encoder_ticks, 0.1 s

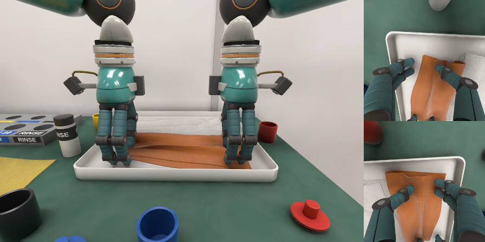R joints 105 50 -86 100 -88 77 73, 483 -92 843, -2 -1 -100, -100 2 2, 40, tips 0 -29 145, 12 28 146, -12 28 146. L joints 106 52 -88 101 -88 76 70, 482 105 843, -1 1 -100, 100 -3 -1, 43, tips 0 32 145, 12 -28 146, -12 -28 147. Torso joints 428. Base. Head 0 20. Camera 195 0 1002, 94 0 -34, 0 -100 0
3238,2618,1069,3182,1046,2926,2877,40,0,-29,145,12,28,146,-12,28,146,3249,2641,1047,3199,1052,2909,2842,43,0,32,145,12,-28,146,-12,-28,147,428,0,0,2048,2047,2276

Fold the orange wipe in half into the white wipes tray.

3238,2618,1069,3181,1046,2926,2877,46,0,-32,145,12,31,146,-12,31,146,3249,2641,1047,3197,1053,2909,2840,50,0,36,145,12,-31,146,-12,-31,147,428,0,0,2048,2048,2276
